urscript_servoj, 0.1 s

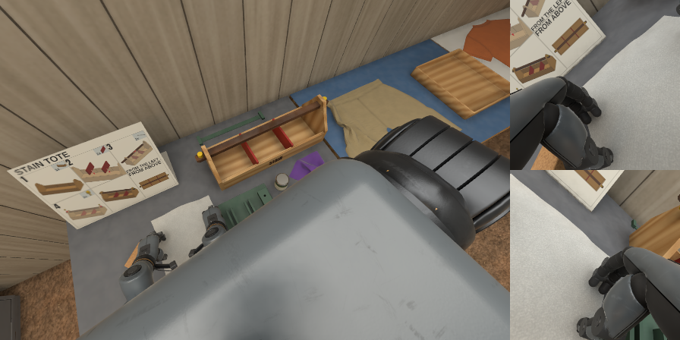R joints -9 7 -60 71 -48 -59 93, 331 -5 18, -1 -5 -100, 98 -20 1, 46, tips 17 15 123, 26 78 125, 6 78 124, -13 40 67. L joints 1 48 -67 86 -37 -28 95, 366 201 21, 1 1 -100, -98 22 -1, 46, tips 17 -15 124, 26 -78 125, 6 -78 124, -13 -40 67. Torso joints 914. Base. Head -36 64. Camera 100 -36 847, 35 -26 -90, -58 -81 0
servoj([-0.1562, 0.1213, -1.0525, 1.2407, -0.8384, -1.0259, 1.6317]) # right
rq_move(132) # right
set_thumb([0.017, 0.015, 0.123]) # right
set_index([0.026, 0.078, 0.125]) # right
set_middle([0.006, 0.078, 0.124]) # right
set_ring([-0.013, 0.040, 0.067]) # right
servoj([0.0150, 0.8455, -1.1755, 1.4975, -0.6389, -0.4891, 1.6641]) # left
rq_move(132) # left
set_thumb([0.017, -0.015, 0.124]) # left
set_index([0.026, -0.078, 0.125]) # left
set_middle([0.006, -0.078, 0.124]) # left
set_ring([-0.013, -0.040, 0.067]) # left
set_torso([0.914])
set_base([0.000, 0.000, 0.0000])
set_head([-0.6246, 1.1186])

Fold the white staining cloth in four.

servoj([-0.1447, 0.1113, -1.0529, 1.2016, -0.8428, -1.0100, 1.6529]) # right
rq_move(131) # right
set_index([0.027, 0.077, 0.125]) # right
servoj([0.0107, 0.8190, -1.1638, 1.4533, -0.6648, -0.4664, 1.6784]) # left
set_middle([0.006, -0.078, 0.125]) # left
set_ring([-0.013, -0.040, 0.066]) # left
set_base([0.000, 0.000, -0.0002])
